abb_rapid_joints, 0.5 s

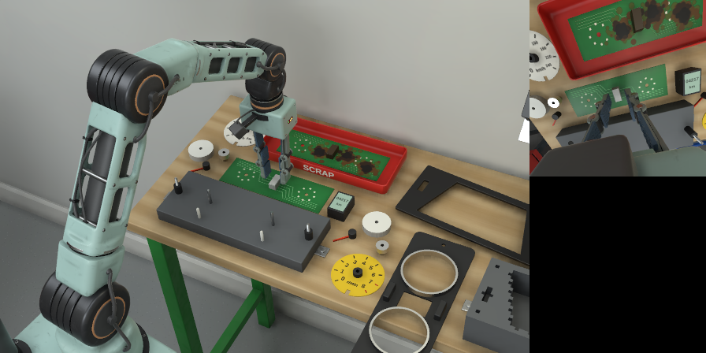R joints -1 28 0 95 0 58 -6, 539 5 14, -1 -1 -100, 12 -99 0, 33. Torso joints 256. Base. Camera -358 -755 1163, 53 47 -70, 59 -80 -9
MoveAbsJ [-0.6,27.8,0.2,94.8,-0.5,57.9,-6.1], vmax, fine, tool0;
g_MoveTo 33.0;
Set_torso [255.7];
Set_base [0.0,0.0,0.0];

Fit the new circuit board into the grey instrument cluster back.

MoveAbsJ [-0.7,29.0,0.2,95.9,-0.5,55.6,-5.9], vmax, fine, tool0;
